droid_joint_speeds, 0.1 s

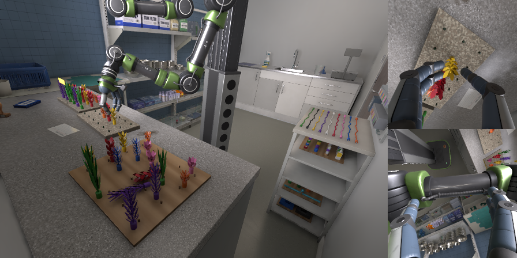R joints 0 79 129 0 111 0, 258 -223 1550, 0 0 -100, 100 0 0, 126, tips 0 -75 146, 12 74 147, -12 74 147. L joints -14 12 102 -33 -93 -123, 558 156 1008, 0 -4 -100, 64 77 -3, 30, tips 0 24 146, 12 -23 147, -12 -23 147. Torso joints 745. Base. Camera 558 1020 1324, -40 -80 -45, -91 41 6

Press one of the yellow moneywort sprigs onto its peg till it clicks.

[0.00, 0.00, 0.00, 0.00, 0.00, 0.00, 0.00, 0.000, 0.000, 0.000, 0.000, 0.000, 0.000, 0.000, 0.000, 0.000, -0.02, 0.07, 0.11, -0.02, -0.16, -0.09, 0.76, 0.000, 0.000, 0.000, 0.000, 0.000, 0.000, 0.000, 0.000, 0.000, 0.000, 0.000, 0.000, 0.00]
